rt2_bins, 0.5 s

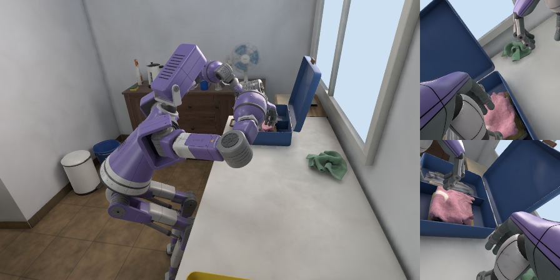R 526 -123 193, 0 0 -100, 85 53 0, 38, tips 15 20 125, 21 73 126, 4 73 125, -13 74 122. L 504 75 194, 0 1 -100, -93 36 0, 38, tips 15 -21 124, 21 -73 126, 4 -73 125, -13 -74 121. Base. Camera 115 -1044 690, 15 86 -49, 97 -21 -7

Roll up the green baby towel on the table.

0 128 128 128 128 128 128 154 128 128 128 128 128 128 128 128 128 128 128 128 128 128 128 128 128 128 156 128 128 128 128 128 128 128 128 128 128 128 128 140 125 101
